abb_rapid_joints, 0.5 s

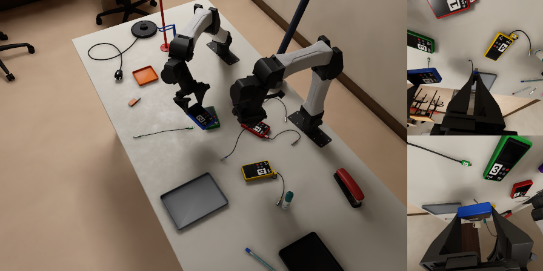R joints 32 43 46 71 56 -58, 452 20 135, -5 62 -78, -99 -11 -2, 65. L joints 9 2 85 77 90 -1, 352 253 193, 27 -4 -96, 17 99 0, 10. Camera 931 793 1178, -33 -49 -80, -82 58 -1
T_ROB_R: MoveAbsJ [32.1,42.6,45.9,71.3,56.5,-58.4], vmax, fine, tool0;
T_ROB_R: g_MoveTo 64.5;
T_ROB_L: MoveAbsJ [9.3,2.1,85.3,76.9,90.1,-0.5], vmax, fine, tool0;
T_ROB_L: g_MoveTo 9.9;

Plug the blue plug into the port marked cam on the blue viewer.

T_ROB_R: MoveAbsJ [24.3,26.7,56.5,72.2,68.0,-48.9], vmax, fine, tool0;
T_ROB_R: g_MoveTo 54.5;
T_ROB_L: MoveAbsJ [7.9,-3.5,81.0,80.4,76.7,29.9], vmax, fine, tool0;
T_ROB_L: g_MoveTo 0.0;
